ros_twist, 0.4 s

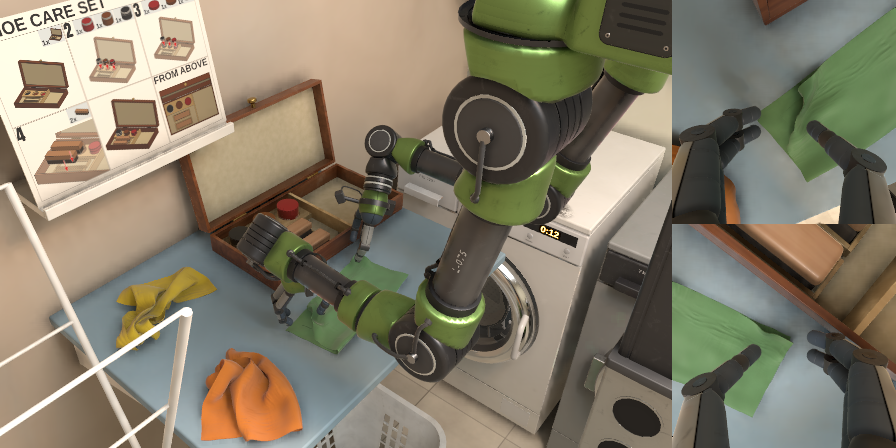R 540 -90 923, 19 16 -97, 64 -77 0, 50, tips 0 -34 146, 12 33 147, -12 33 147. L 487 145 922, 15 -10 -98, -56 -83 0, 50, tips 0 34 146, 12 -33 146, -12 -33 147. Base. Camera -179 808 1815, 53 -61 -59, -75 -66 -1

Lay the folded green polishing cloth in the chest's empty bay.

right_twist: {linear: {x: 0.003, y: -0.004, z: 0.059}, angular: {x: 0.00, y: 0.00, z: 0.00}}
right_gripper: {position: 0.050}
right_thumb: {thumb_x: 0.000, thumb_y: 0.000, thumb_z: 0.000}
right_index: {index_x: 0.000, index_y: 0.000, index_z: 0.000}
right_middle: {middle_x: 0.000, middle_y: 0.000, middle_z: 0.000}
left_twist: {linear: {x: 0.005, y: 0.005, z: 0.060}, angular: {x: 0.00, y: 0.00, z: 0.00}}
left_gripper: {position: 0.050}
left_thumb: {thumb_x: 0.000, thumb_y: 0.000, thumb_z: 0.000}
left_index: {index_x: 0.000, index_y: 0.000, index_z: 0.000}
left_middle: {middle_x: 0.000, middle_y: 0.000, middle_z: 0.000}
cmd_vel: {linear: {x: 0.000, y: 0.000}, angular: {z: 0.000}}
